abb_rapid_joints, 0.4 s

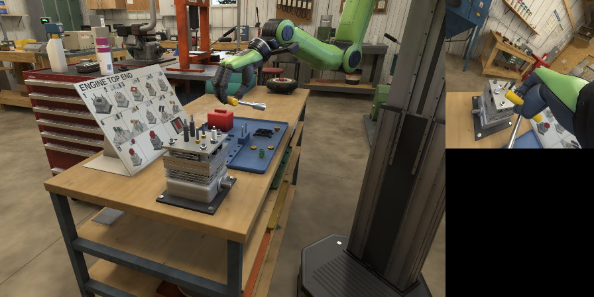R joints 6 1 106 -59 2, 566 -161 1055, 29 1 -96, 96 -3 29, 13, tips 15 33 124, 20 62 125, 4 61 125, -13 59 121. Torso joints 924. Base. Camera 933 447 1240, -45 -79 -42, -87 50 -1
MoveAbsJ [6.1,0.9,106.1,-58.7,2.0], vmax, fine, tool0;
g_MoveTo 13.3;
Set_thumb [14.7,33.0,123.6];
Set_index [20.2,61.7,124.9];
Set_middle [3.6,60.8,124.8];
Set_ring [-12.8,59.4,121.4];
Set_torso [923.5];
Set_base [0.0,0.0,0.0];

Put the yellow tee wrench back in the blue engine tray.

MoveAbsJ [7.4,5.5,95.2,-58.3,8.7], vmax, fine, tool0;
g_MoveTo 0.2;
Set_thumb [13.7,60.9,111.6];
Set_index [20.6,45.0,118.7];
Set_middle [4.4,52.7,121.5];
Set_ring [-11.9,54.8,119.8];
